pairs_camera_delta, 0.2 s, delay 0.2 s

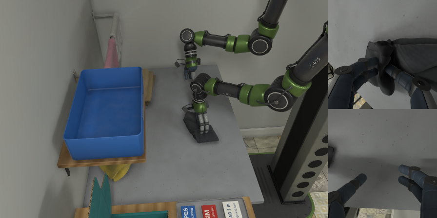R 143 -149 1481, 3 73 68, -21 -66 72, 60, tips 0 -39 145, 12 38 147, -12 37 146. L 182 99 1307, 14 97 17, -17 -15 97, 10, tips 0 13 144, 12 -15 146, -12 -14 146. Base. Camera 1001, -3 -73 -68

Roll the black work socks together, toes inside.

R: position x=+0 y=+0 z=+0 grip=+1 thumb thumb_x=+0 thumb_y=+0 thumb_z=+0 index index_x=+0 index_y=+0 index_z=-1 middle middle_x=+0 middle_y=+0 middle_z=+0 | L: position x=-1 y=-3 z=+5 rotation rx=+10.6 ry=-2.2 rz=+1.1 grip=+19 thumb thumb_x=+0 thumb_y=+14 thumb_z=+2 index index_x=+0 index_y=-6 index_z=+1 middle middle_x=+0 middle_y=-5 middle_z=+1
